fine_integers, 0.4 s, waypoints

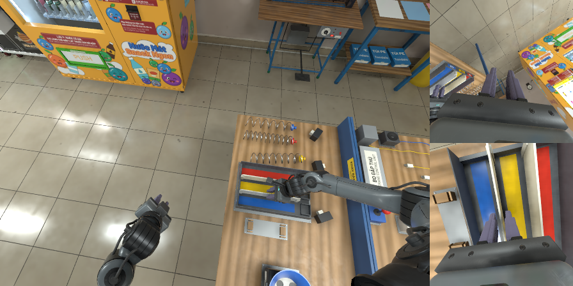R 274 -364 64, 20 24 -95, 78 -62 0, 20. L 418 66 325, 52 -25 -82, 85 25 46, 24. Base. Camera 214 -30 1043, 39 -22 -90, -49 -87 0
27366,-36393,6448,-26774,-12981,-4334,1990,41814,6636,32472,16248,19593,1947,2390,0,0,0

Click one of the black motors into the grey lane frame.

27112,-36727,20148,-26800,-12989,-4336,1990,41814,6638,32473,16248,19593,1948,2390,0,0,0
